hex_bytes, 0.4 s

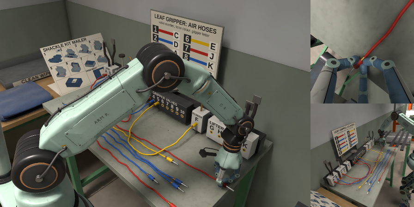R 241 740 621, -8 99 -10, 56 13 82, 7, tips 0 -16 145, 7 6 143, -5 6 142. Base. Camera 752, 0 54 84, 100 0 0

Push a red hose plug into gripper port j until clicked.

8067B95EC7947A1762FFF800800800800800800800800800800800800
